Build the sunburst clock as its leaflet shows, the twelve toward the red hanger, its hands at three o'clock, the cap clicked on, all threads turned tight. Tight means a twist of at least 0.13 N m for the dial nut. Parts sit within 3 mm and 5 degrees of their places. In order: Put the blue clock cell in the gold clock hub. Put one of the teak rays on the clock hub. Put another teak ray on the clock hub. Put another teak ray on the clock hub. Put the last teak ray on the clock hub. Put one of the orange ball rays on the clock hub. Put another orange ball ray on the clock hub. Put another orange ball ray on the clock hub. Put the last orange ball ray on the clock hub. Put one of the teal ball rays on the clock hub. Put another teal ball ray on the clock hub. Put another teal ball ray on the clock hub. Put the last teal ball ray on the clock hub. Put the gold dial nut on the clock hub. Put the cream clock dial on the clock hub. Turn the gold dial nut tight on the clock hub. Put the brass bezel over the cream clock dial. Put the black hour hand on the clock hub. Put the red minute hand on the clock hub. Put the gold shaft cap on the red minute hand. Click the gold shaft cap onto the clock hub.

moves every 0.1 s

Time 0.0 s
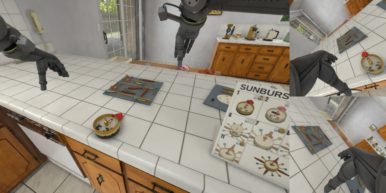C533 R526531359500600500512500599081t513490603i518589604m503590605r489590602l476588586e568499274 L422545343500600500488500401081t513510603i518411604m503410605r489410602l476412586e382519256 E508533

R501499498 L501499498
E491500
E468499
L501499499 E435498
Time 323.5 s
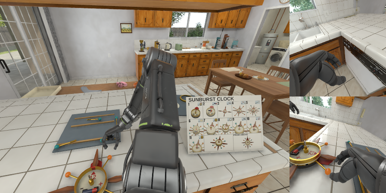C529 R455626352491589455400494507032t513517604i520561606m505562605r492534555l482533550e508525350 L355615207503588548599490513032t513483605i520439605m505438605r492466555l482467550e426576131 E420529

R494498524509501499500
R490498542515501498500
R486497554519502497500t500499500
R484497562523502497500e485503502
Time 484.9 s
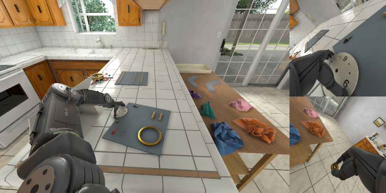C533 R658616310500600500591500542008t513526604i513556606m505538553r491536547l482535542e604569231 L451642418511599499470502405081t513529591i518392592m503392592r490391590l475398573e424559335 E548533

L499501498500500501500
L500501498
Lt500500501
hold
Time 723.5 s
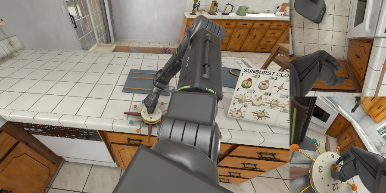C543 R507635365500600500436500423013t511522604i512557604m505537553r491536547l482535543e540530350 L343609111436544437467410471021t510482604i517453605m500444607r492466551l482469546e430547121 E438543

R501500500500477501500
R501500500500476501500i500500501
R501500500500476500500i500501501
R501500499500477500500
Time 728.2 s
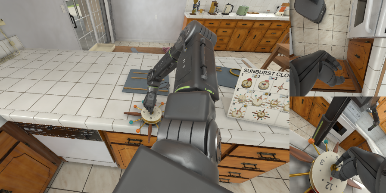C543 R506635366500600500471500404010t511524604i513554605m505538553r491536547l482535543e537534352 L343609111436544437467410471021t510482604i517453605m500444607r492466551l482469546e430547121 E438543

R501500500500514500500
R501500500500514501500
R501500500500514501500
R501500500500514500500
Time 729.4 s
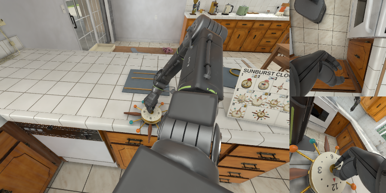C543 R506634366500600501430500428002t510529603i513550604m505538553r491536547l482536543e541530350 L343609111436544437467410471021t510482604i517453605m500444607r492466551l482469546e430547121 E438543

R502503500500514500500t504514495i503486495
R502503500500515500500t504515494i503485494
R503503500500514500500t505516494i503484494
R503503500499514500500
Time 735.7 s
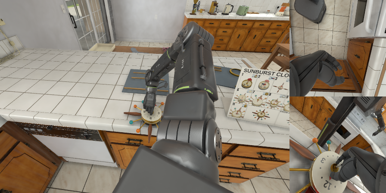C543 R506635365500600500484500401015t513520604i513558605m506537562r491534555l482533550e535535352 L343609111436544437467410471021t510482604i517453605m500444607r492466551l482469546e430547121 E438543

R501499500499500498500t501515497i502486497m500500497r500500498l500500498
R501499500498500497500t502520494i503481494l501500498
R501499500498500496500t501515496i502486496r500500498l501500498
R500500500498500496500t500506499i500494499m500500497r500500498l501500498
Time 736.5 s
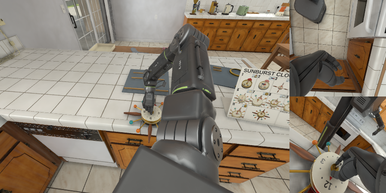C543 R506635366507600496484497401011t513523604i513556605m506537556r492534551l482533546e533537353 L343609111436544437467410471021t510482604i517453605m500444607r492466551l482469546e430547121 E438543

hold
Rt500503500i500497500m500500501
Rt500501500r500500501l500500501
Ri500498500m499500502
Ri501499500m499500502r500500502l500499502
Rt500501500m500500503
hold
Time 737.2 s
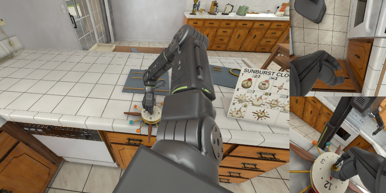C543 R507635366508600496484497401011t513523604i513556606m505537559r492535553l482533548e532537354 L343609111436544437467410471021t510482604i517453605m500444607r492466551l482469546e430547121 E438543

Rr500499501l500500501
Rm500500501
Rr500500501
Rt500501500m500500501r500500501
Rl501500501
Ri499499500
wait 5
Rt500503499i501496499
Rt501507498i502491497m500500499r500500499l500500499
Rt501510498i502489497m500500497r500500498l500500498
Rt501509498
Rt500510497i501490497r500500498l500500498
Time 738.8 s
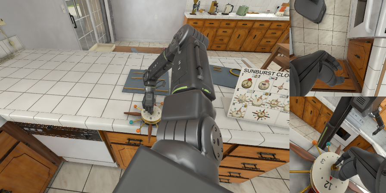C543 R507635366508600496484497401009t513524604i513555605m506537558r492534553l482533547e532537354 L343609111436544437467410471021t510482604i517453605m500444607r492466551l482469546e430547121 E438543

Rm500500497r500500498l500500498
Rr500500498
hold
Rm500500498r500500498l501501498
hold
hold
Rm500501498r500501498l500501499
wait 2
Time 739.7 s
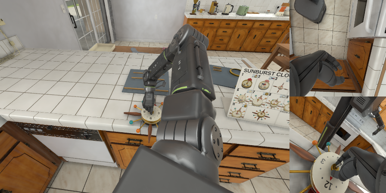C543 R507635366508600496484497401010t513524604i513555605m506538553r492535548l482535544e532537354 L343609111436544437467410471021t510482604i517453605m500444607r492466551l482469546e430547121 E438543

Rt500506499i501493499
Rt500501500i500498500m500500501r500500501
Rt500499500i500501500
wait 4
R501501499
hold
hold
R501501500
hold
hold
hold
Rt500502500i501497500m499499509r500499507l500498506
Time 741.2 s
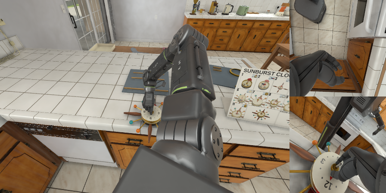C543 R506636366508600496484497401012t513523604i512556605m506538554r492535549l482535544e532537354 L343609111436544437467410471021t510482604i517453605m500444607r492466551l482469546e430547121 E438543

Rt500507499i501493499m499499507r500499505
Rt501513497i502487496m500499503r500500502l500499503
Rt501518494i502482493m500500497r500500498l500500498
Rt501519493i503481492m500500497l501500498
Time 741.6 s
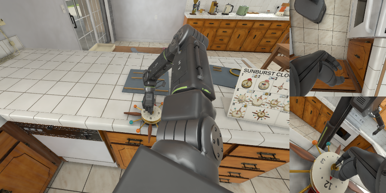C543 R506636366508600496484497401008t513525604i513554605m505537558r492534552l482533547e532537354 L343609111436544437467410471021t510482604i517453605m500444607r492466551l482469546e430547121 E438543

Rt502520493i504480493m500500497r500500498l501501498
Rt501520493m500500497r500500498l501501498
Rr500500498
Ri501480492m500500498r500500498l500500498
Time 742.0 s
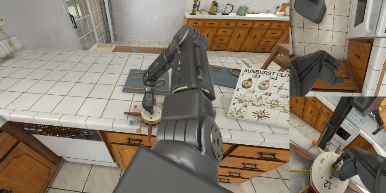C543 R506636366508600496484497401008t514525604i516555605m505537555r492534550l483534545e533537354 L343609111436544437467410471021t510482604i517453605m500444607r492466551l482469546e431547121 E438543

hold
Rm500501498r499501498
R501500499500503500500
R501500500500507500500
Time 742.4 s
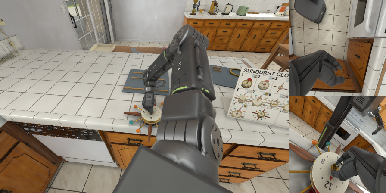C543 R506636366508600496483497401008t513525604i513554605m505538553r492534548l482534544e532537354 L343609111436544437467410471021t510482604i517453605m500444607r492466551l482469546e430547121 E438543

R501500500500511500500
R501500500500513500500t502519493i503481493r500501499l500501499
R501500500500514500500t502518494i503482493
R501500500500514501500t503514495i503485495
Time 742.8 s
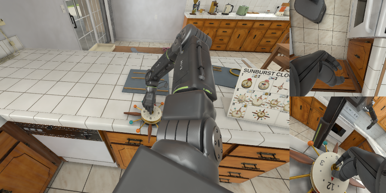C543 R506636366507600495468497405008t511525604i513554605m505538553r492535547l482535543e534537353 L343609111436544437467410471021t510482604i517453605m500444607r492466551l482469546e430547121 E438543

R501500500500514501500t503509498i502491497r500501499
R501500500500514500500t503508498i501492498
R501500500500514500500t504508498
R501501500500514500500
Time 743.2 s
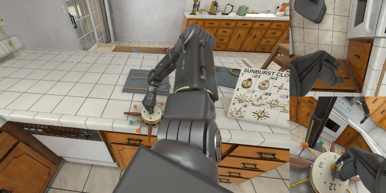C543 R506636366506600494454497411009t511525604i513555605m505538553r492536547l482535543e537536352 L343609111436544437467410471021t510482604i517453605m500444607r492466551l482469546e430547121 E438543

R501501500500514500500t505509498
R502500499500514500500t505511497i501489496
R502500499500512500500t506513497i502487496
Rt507516495i502485495
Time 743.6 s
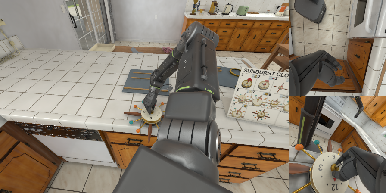C543 R506636366505600493442497419009t510525604i513554605m505538553r492536547l482535543e538535352 L343609111436544437467410471021t510482604i517453605m500444607r492466551l482469546e430547121 E438543

Rt508518494i503483494
Rt509520493i503481493
hold
Rt509520493
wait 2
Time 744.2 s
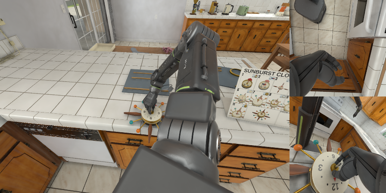C543 R506636366505600493440497420008t510525604i515554605m505538553r492536547l482535543e539534351 L343609111436544437467410471021t510482604i517453605m500444607r492466551l482469546e430547121 E438543

R502500499500504500500
R502500499500509500500t510520492
R502500499500512500500
R502500499499514500500
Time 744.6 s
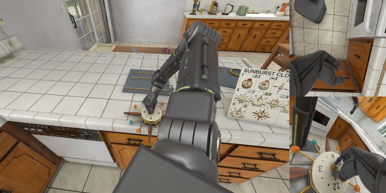C543 R506636366505600493435498424008t510525603i516554605m505538553r492536547l482535543e540534351 L343609111436544437467410471021t510482604i517453605m500444607r492466551l482469546e431547121 E438543

R502500499499514500500t511520492i500480492
R502500499500514500500
R501500499500512501500t514520493i501481493
R502499498500497500500i503483494
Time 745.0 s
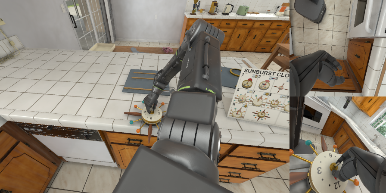C543 R506636366503600492424497436007t512526603i513553605m505538552r492536547l482535543e541533350 L343609111436544437467410471021t510482604i517453605m500444607r492466551l482469546e431547120 E438543

hold
hold
hold
hold
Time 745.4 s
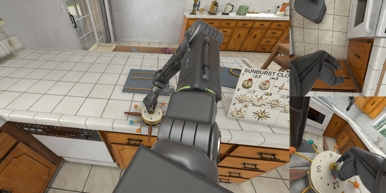C543 R506636366504600492428497430007t514526604i513553605m505538552r492536547l482535543e541533350 L343609110436544437467410471021t510482604i517453605m500444607r492466551l482469546e431547120 E438543

R501499498
hold
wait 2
Rt506514495i502488496
Rt501504499i500496499
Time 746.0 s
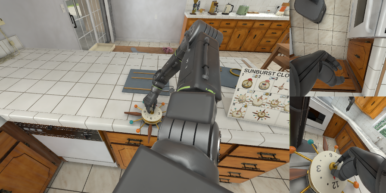C543 R506636366504600492428497430007t514526604i513553605m505538552r492536547l482535543e540533350 L343609110436544437467410471021t510482604i517453605m500444607r492466551l482469546e431547120 E438543

Rt500499500i500501500
Rt500499500i500502500
Rt501499500i500502500
Rt502499500i500502500
Rt502498500i500503500
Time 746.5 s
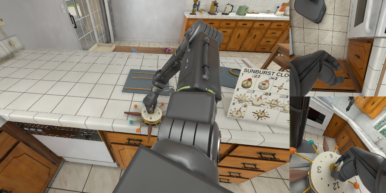C543 R506635366504600492428497430012t513522604i513556605m505538553r492536547l482535543e540533351 L343609111436544437467410471021t510482604i517453605m500444607r492466551l482469546e430547121 E438543

Rt502498500i500502500
Ri500501500
Rt501499499
hold
R502499499
R502499498t500501500
Rt499499501i500501500m500499504r500499503l500500502
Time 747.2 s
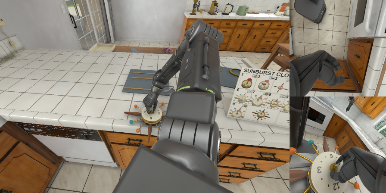C543 R506635366504600492428497430015t515520603i513558605m505538553r492536547l482535543e540533351 L343609111436544437467410471021t510482604i517453605m500444607r492466551l482469546e430547121 E438543

R502499499t498499501m500500505l500499503
Rm500500505
Rm500500505r500499505l501498503
Ri500501500m500500502r500499504l501499503
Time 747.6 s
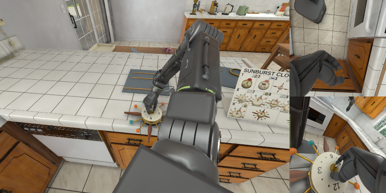C543 R506635366504600492428497430016t513519604i513559605m505537558r492535550l482534546e540533350 L343609111436544437467410471021t510482604i517453605m500444607r492466551l482469546e430547121 E438543

Rm500500502r500500503l501499503
Rm500500502r500500502
Rr500500502l500500502
hold
Rm500500501
Rm500500501
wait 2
R501499499500496501500
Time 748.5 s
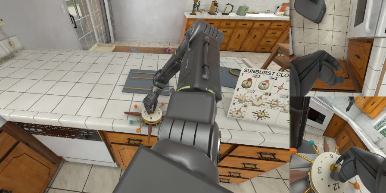C543 R506635366504600492428497430017t513519604i513560605m505537562r492534555l482533550e540533350 L343609111436544437467410471021t510482604i517453605m500444607r492466551l482469546e430547121 E438543

R501499499500491501500
R501499499501486501500
R502499499502482502500
R502498499502479502500
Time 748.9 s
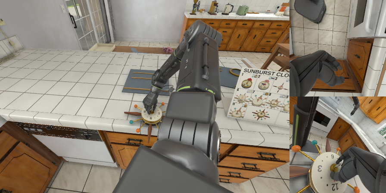C543 R506635365504600493438497422017t513519604i513560605m505537562r492534555l482533550e540534351 L343609111436544437467410471021t510482604i517453605m500444607r492466551l482469546e430547121 E438543

R502498499502478503500
R502498499501478503500
R502498499501478503500
R502498499501478503500
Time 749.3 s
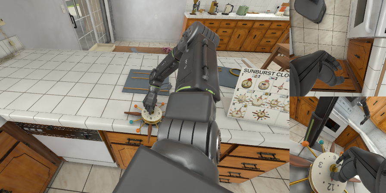C543 R507634365502600496459497409017t513519604i513560605m505537562r492534555l482533550e539535352 L343609111436544437467410471021t510482604i517453605m500444607r492466551l482469546e430547121 E438543

R502498499501479503500
R501498500501482502500
R502498500500486501500
R501499500500491501500
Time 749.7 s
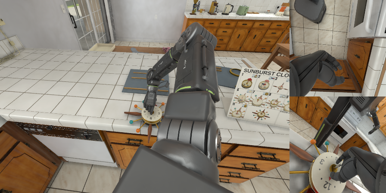C543 R507634365500600497480497402017t513519604i513560605m505537562r492534555l482533550e537536352 L343609111436544437467410471021t510482604i517453605m500444607r492466551l482469546e430547121 E438543

R501499499
hold
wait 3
R501500500
Rt500497501i500504501m500500504
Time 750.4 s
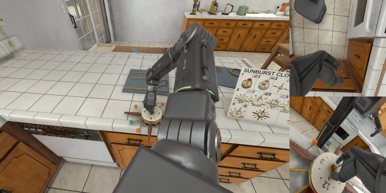C543 R507634365500600497484496401017t513519604i513560605m505537562r492534555l482533550e537536352 L343609111436544437467410471021t510482604i517453605m500444607r492466551l482469546e430547121 E438543

Rt499488502i500514502m499503518
Rt500478501i503520501m498521536
Rt500475498i506522499m499541538
Rt500481497i506516498m499548526
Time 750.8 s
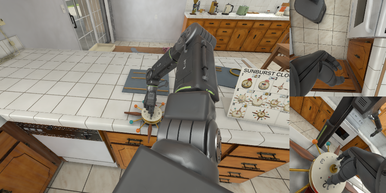C543 R507634365500600496484496401053t512500606i515579606m503553596r492534555l482533550e537536352 L343609111436544437467410471021t510482604i517453605m500444607r492466551l482469546e430547121 E438543

Ri505510498m502533509
Rt500495499m502519501
hold
hold
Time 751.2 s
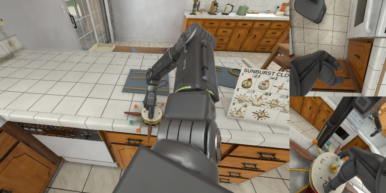C543 R507634365500600496484496401081t512489603i520589604m505589606r492534555l482533550e537536352 L343609111436544437467410471021t510482604i517453605m500444607r492466551l482469546e430547121 E438543

Rt500503501i500497501m500497500
Rt500508502i500492501m500491500
Rt500511501i500488501m500489500
Rt500512501i500489500m500489500
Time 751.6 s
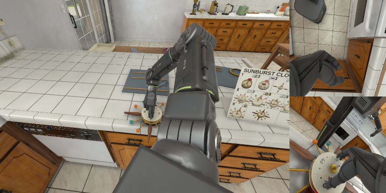C543 R507634365500600496484496401069t513498605i520579606m506580606r492534555l482533550e537536352 L343609111436544437467410471021t510482604i517453605m500444607r492466551l482469546e430547121 E438543

Rt500510500i500490500m500489500
Rt500510500i500490500m500488500
Rt500510500i500489500m500488500
Rt500510500i500489500m500489500
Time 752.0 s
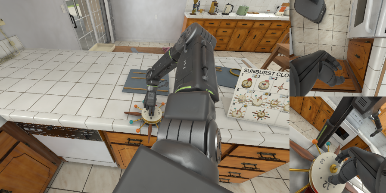C543 R507634365500600496484496401044t513510605i520566606m506566606r492534555l482533550e537536352 L343609111436544437467410471021t510482604i517453605m500444607r492466551l482469546e430547121 E438543

Rt500509500i500495500m500494500
Rt500499499m500499499
Rt500505499i500495499m500495499
Rt500501500i500498500m500498500
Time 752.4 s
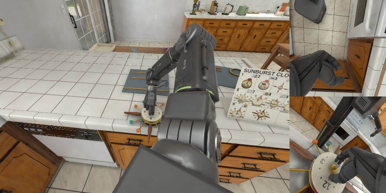C543 R507634365500600496484496401033t513515604i520560605m505561605r492534555l482533550e537536352 L343609111436544437467410471021t510482604i517453605m500444607r492466551l482469546e430547121 E438543

Rt500505500i500497500m500498500
Rt501513498i499494499m500495499r500500498l500500498
Rt500501500i500501500m500501500r500500501l500500501
Rt500499500i500502500r500500501l500500501
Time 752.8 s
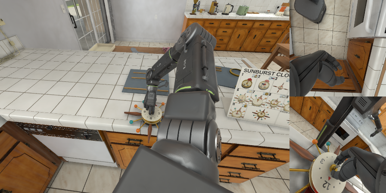C543 R507634365500600496484496401023t513522604i519558605m506558605r492534555l482533550e537536352 L343609111436544437467410471021t510482604i517453605m500444607r492466551l482469546e430547121 E438543

Rl500500501
hold
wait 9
R501501499
hold
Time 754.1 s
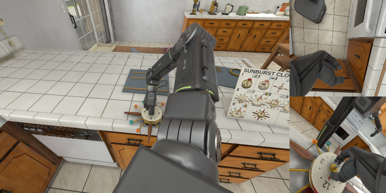C543 R507634365500600496484496401030t513518604i520560605m506561605r492534556l482533550e537536352 L343609111436544437467410471021t510482604i517453605m500444607r492466551l482469546e430547121 E438543

R501502500
R501502500
R501502500
R501502500
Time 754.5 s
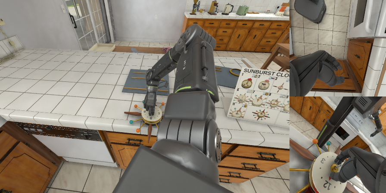C543 R507635365500600496484496401030t513518604i520560605m506561605r492534556l482533550e537537352 L343609111436544437467410471021t510482604i517453605m500444607r492466551l482469546e430547121 E438543

R501502500
R501502500
R501502500
R501502500
hold
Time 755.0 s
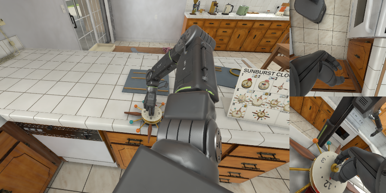C543 R507635366500600497484497401029t513519604i520560605m506561605r492534556l482533550e537537353 L343609111436544437467410471021t510482604i517453605m500444607r492466551l482469546e430547121 E438543

R501500500
hold
Rt500499500
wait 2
Rt499498501
hold
R501500499501500500500
R501500500502500500500
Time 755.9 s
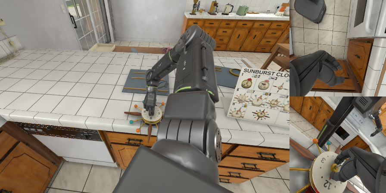C543 R507635366500600497484497401030t513518605i520560605m506561605r492534556l482533550e537537353 L343609111436544437467410471021t510482604i517453605m500444607r492466551l482469546e430547121 E438543

R501501500502500500500
R501501500502500500500
R501501499502500500500
R501501499502500500500
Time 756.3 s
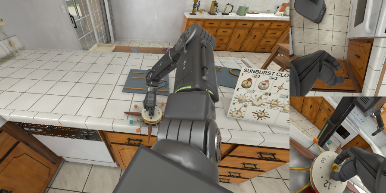C543 R507635366500600499484499401030t513518605i520560605m506561605r492534556l482533550e537536352 L343609111436544437467410471021t510482604i517453605m500444607r492466551l482469546e430547121 E438543

R502501500502500500500
Rt499498500
hold
R501500500
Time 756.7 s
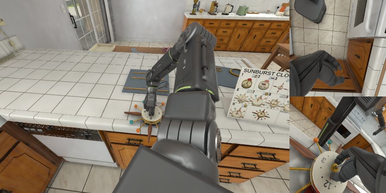C543 R507635366500600501484501401032t512517605i520561605m506561605r492534556l482533550e537535352 L343609111436544437467410471021t510482604i517453605m500444607r492466551l482469546e430547121 E438543

hold
Rt501501500
Rt501507500i500495500m500495500
hold
Rt500507500i500495500m500495500
Rt500506500i500494500m500495500
